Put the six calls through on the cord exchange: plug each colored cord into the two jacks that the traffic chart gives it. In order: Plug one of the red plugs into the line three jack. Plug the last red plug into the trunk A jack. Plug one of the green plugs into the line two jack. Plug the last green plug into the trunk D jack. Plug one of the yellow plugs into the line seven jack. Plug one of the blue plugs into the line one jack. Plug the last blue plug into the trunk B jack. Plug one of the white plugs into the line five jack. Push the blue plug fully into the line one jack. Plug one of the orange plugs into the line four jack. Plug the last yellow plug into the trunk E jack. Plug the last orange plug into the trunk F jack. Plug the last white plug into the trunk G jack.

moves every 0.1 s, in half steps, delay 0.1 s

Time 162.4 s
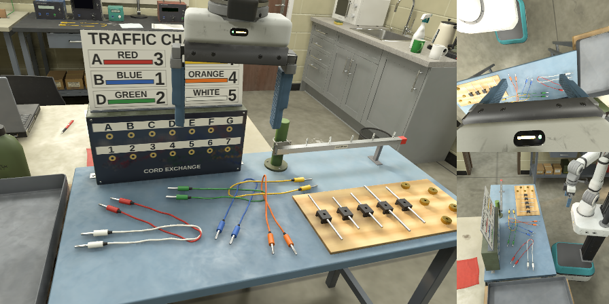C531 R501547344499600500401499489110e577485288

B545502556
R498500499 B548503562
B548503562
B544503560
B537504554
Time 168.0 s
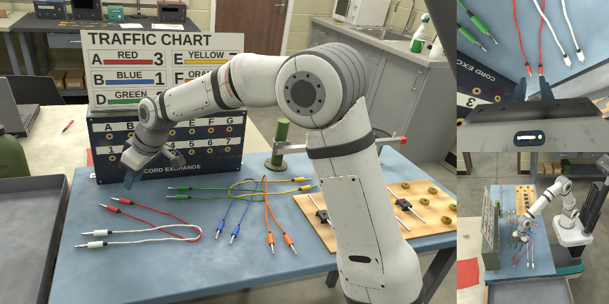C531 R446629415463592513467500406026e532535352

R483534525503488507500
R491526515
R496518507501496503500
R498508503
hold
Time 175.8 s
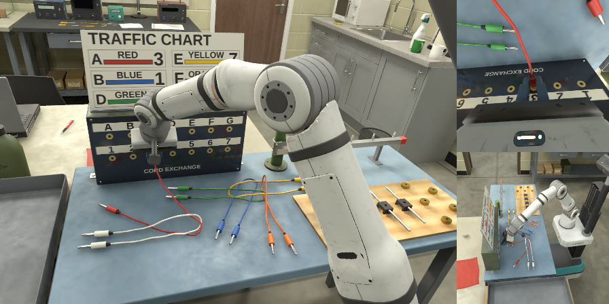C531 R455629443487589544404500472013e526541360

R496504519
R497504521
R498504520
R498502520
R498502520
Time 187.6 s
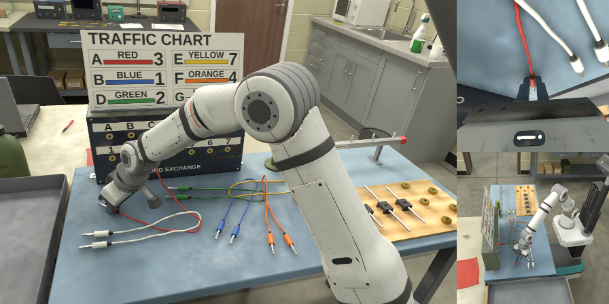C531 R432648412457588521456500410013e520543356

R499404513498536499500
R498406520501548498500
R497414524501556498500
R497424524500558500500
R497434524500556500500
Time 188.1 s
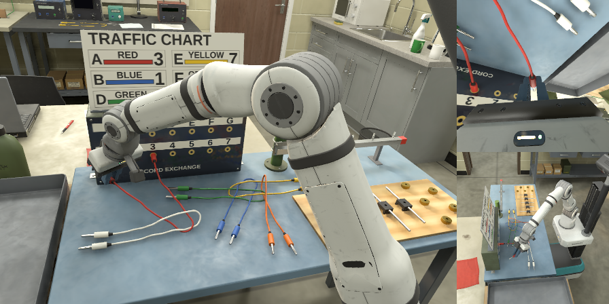C531 R432625416467588534428500431013e524538350

R497446524500548500500
R495458527500542500500
R494472534500532500500
R490488536500522500500
R492500533500514500500
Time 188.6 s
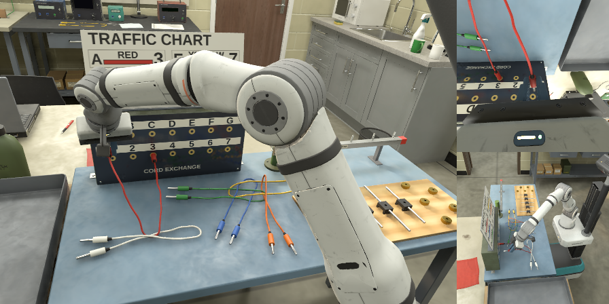C531 R431611423484588544406500466013e519541351

R495504525
hold
hold
hold
R500500500
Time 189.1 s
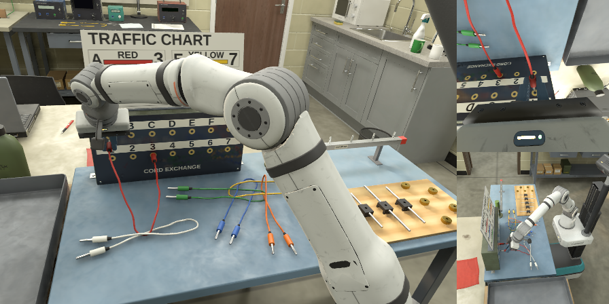C531 R430612428487588545404500472013e516545354

hold
R499498502
R498496503
R497498505
R499500506
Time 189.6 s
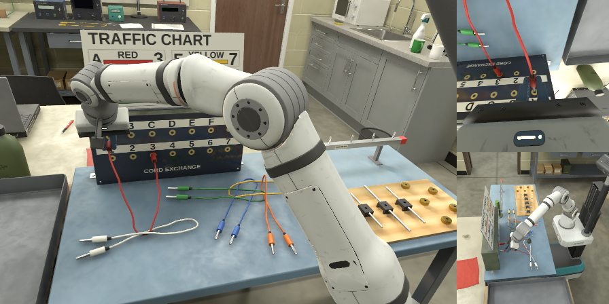C531 R430611429487588545404500472013e516545354

R498498508
R498498508
R497500510
R497500510
R498500511
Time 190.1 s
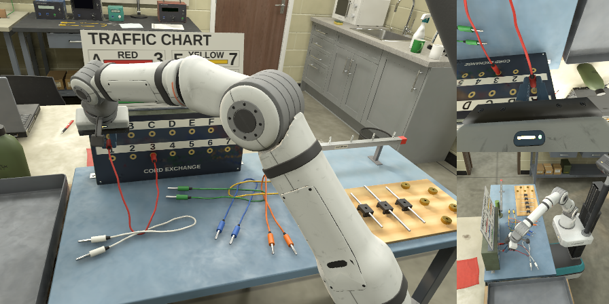C531 R429611431487588545404500472013e515546356

R497500512
R496500511
R497500510
R497500512
R496500514
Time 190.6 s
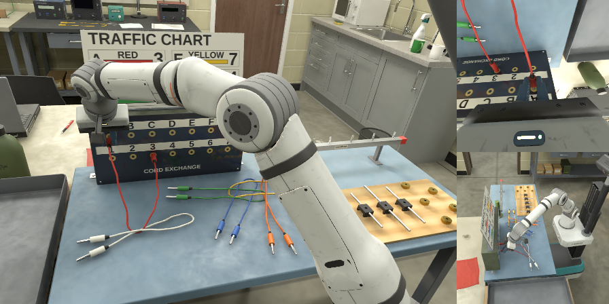C531 R428611433487588545404500472013e513548357

R496500514
R496500514
R495500516
R495500520
R495500520
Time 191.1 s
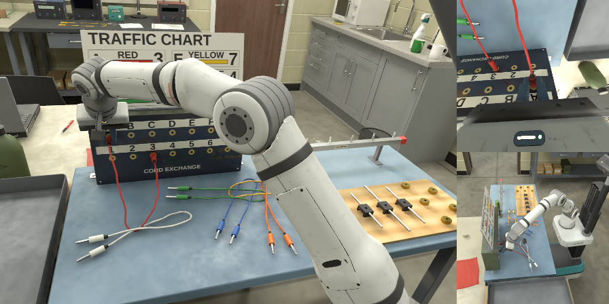C531 R428611436488589544404500472013e512550359

R496500519
R496500519
R496500519
R499500502502500501500
hold
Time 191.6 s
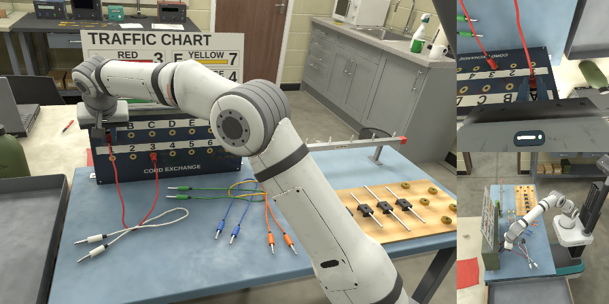C531 R427611437488589544404501472013e511552361

hold
hold
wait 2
R500500500502500501500
R502500497
hold
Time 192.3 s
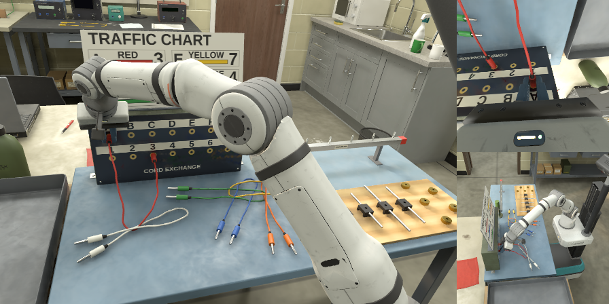C531 R427611437487588545404500472013e512551360

hold
R502500497498500499514
R503496495
R505482484
R512466472500496500500
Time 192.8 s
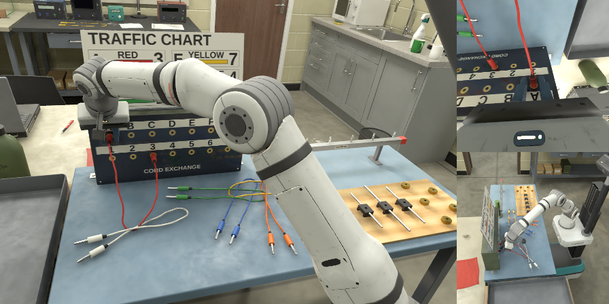C531 R427611436487588545404500472027e512550359

R531460460500484500500
R551462453500470500500
R568478456500456500500
R575494463502446501500
R578510474500444500500
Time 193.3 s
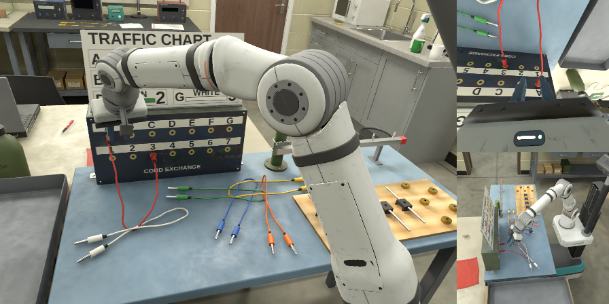C531 R439603426475588541415500448027e526537351

R575520484500444500500
R569530497500442500500
R569536506500442500500
R567542512500442500500
R565546515500442500500
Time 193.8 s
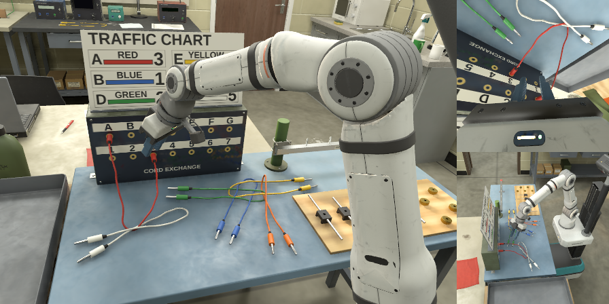C531 R459610424457587523453500412027e544529347

R560546517500446500500
R555546517500452500500
R547546514500458500500
R541544510500462500500
R532542505500470500500
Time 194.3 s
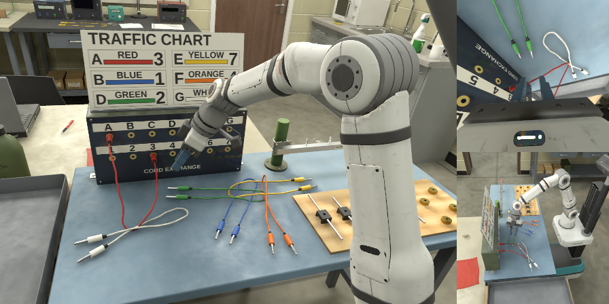C531 R474623428451587502496500400027e548531355

R524538503500478500500
R516528500500486500500
R509520501500492500500
hold
R501504498
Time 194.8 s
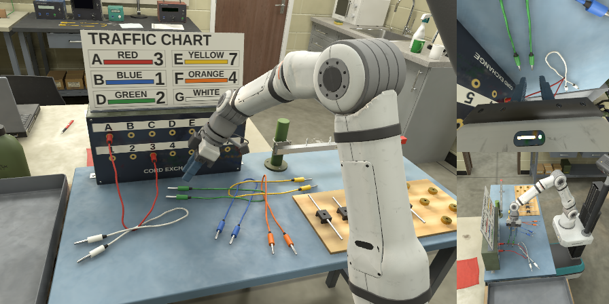C531 R478631429451587495511500401027e547534362

hold
hold
R499516502499502497500
R496536502500504493500
R495550501501504491500
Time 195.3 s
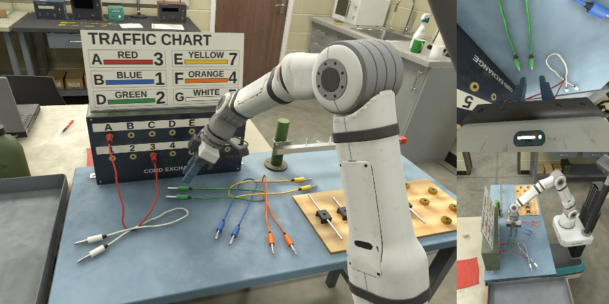C531 R478633429452588495510500401027e547534362

R496556500501504491500
R497552501501504491500
R497544501
R497532501501502498500
R500524500
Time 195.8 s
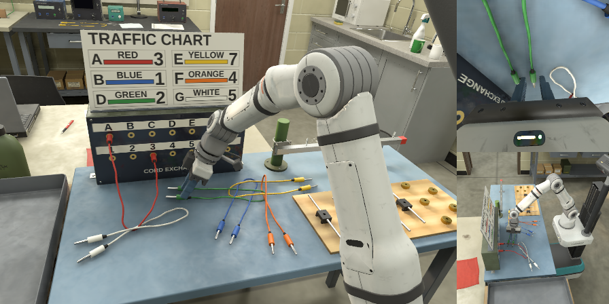C531 R477647429458591496507499400027e542538367

R500514500
R500508500
hold
hold
R501500498500500500473
hold
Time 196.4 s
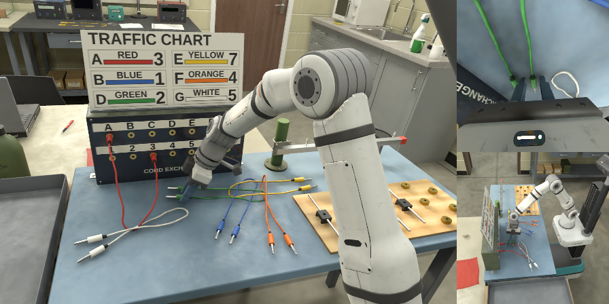C531 R477650429458591497507500400027e541539369

R500500500
hold
hold
hold
hold
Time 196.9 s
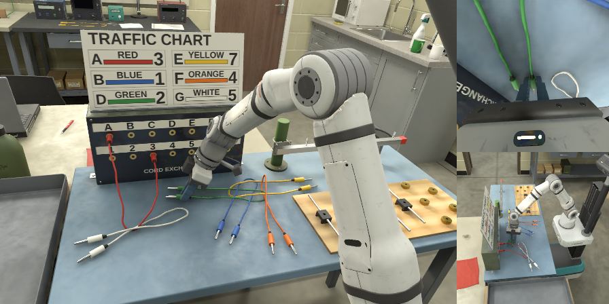C531 R477650429458591497507500400013e541539369

hold
R500476500501502498500
R500448500501506498500
R499418497500510500500
R496402495500516500500
R484390488500528500500
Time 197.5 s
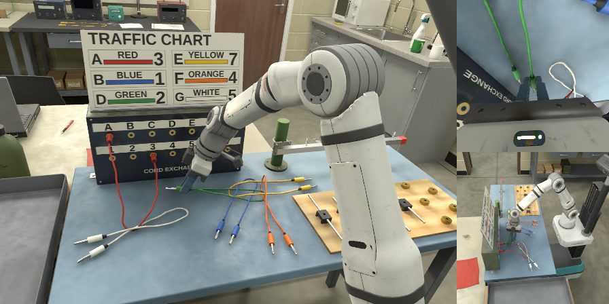C531 R477640429458591499503500400013e543536364

R471390478500542500500
R460402469500552500500
R453422465500558500500
R450452463500560500500
R452478462499562502500
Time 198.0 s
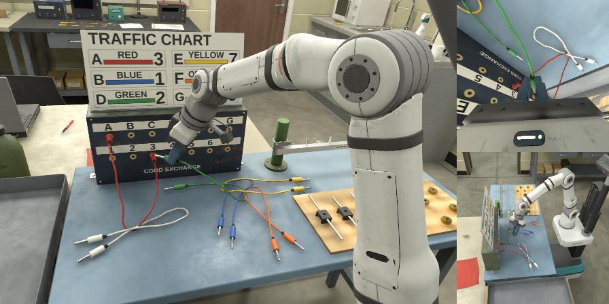C531 R469613423461591515464500407013e548528347

R452504462499562502500
R452522462500560500500
R453538465500560500500
R453546474501560503500
R453550505501552503500
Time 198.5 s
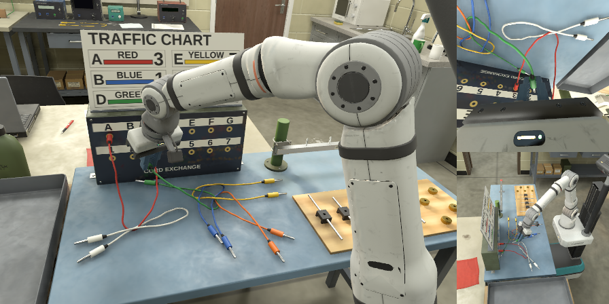C531 R456615413476591534420501440013e541529342

R454550535500540500500
R464540560500524500500
R476528567499512502500
R485518561499506502500
R487514550502506501500
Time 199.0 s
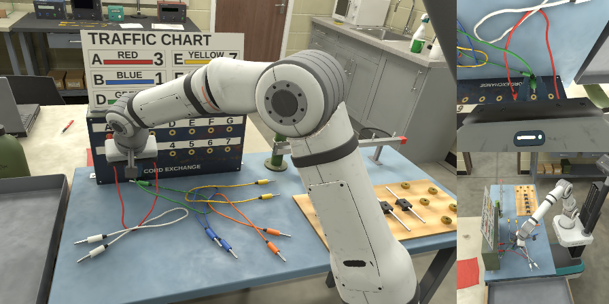C531 R446627422487591539405500468013e525538351

R490510536502506501500
R494506522
R498502511500502500500
hold
hold
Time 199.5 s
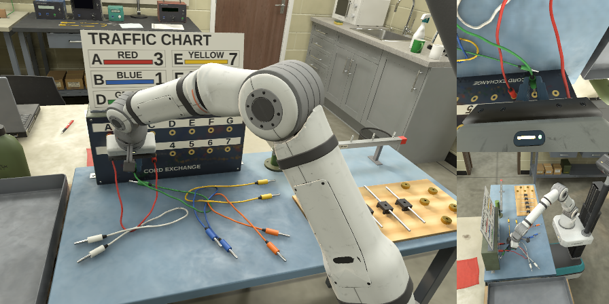C531 R444629431488591540404500472013e521543357

hold
R500500500
hold
R498498503
R499496506498502499500
R499498506
R498498508
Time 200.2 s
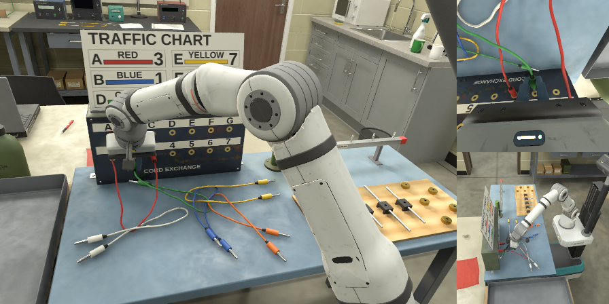C531 R443629432489591540404500473013e520543357

R497500510
R497500510
R497500510
R497498512
R497500512
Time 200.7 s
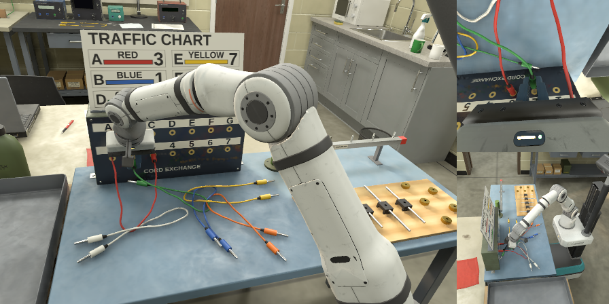C531 R442629434489591540404500473013e519545359

R498500511
R498500511
R497500512
R498502515
R499500513
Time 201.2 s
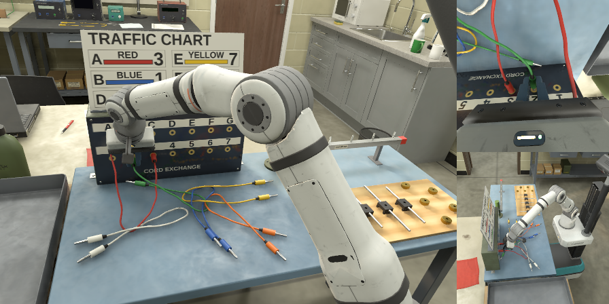C531 R442629437489591539404500473013e518546360

R499500513
R497500517
R497502521
R499502502500500500500
R502502497
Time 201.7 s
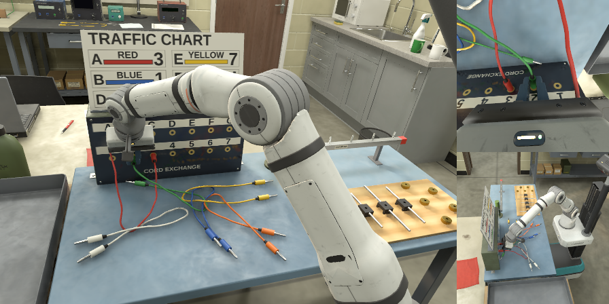C531 R441629439489591539404500473013e517548362

R503500495500500500500
R503500495
hold
hold
R504500493500502500500
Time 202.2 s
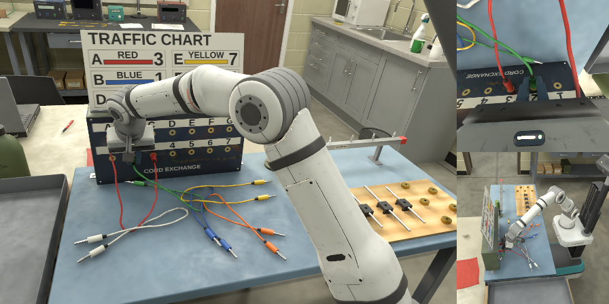C531 R441629439488591540404500472013e518547361

R504500489
hold
hold
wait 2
R504500498
R502500501499500497500
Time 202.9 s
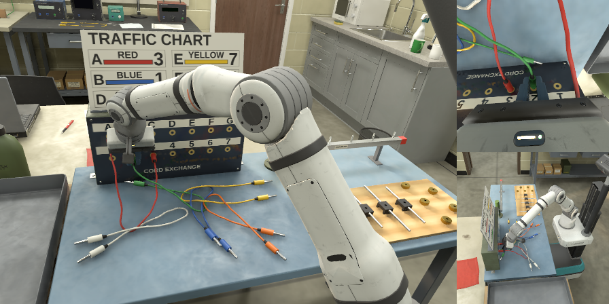C531 R441629439488591540404499473013e518546361

R501500505
R499500509
R497500512498502499500
R498500515
R497502517
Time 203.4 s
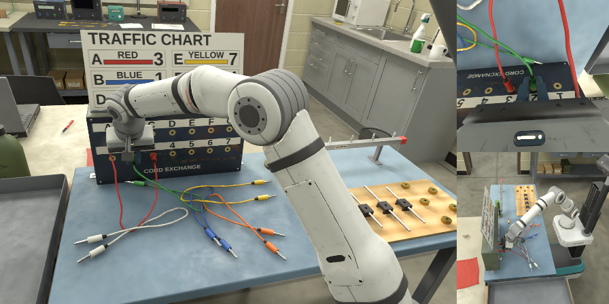C531 R441629439490592539404501473013e517548362

R499502518500500500500
R498502520
R498502520
R498502520500502500500
R496502523
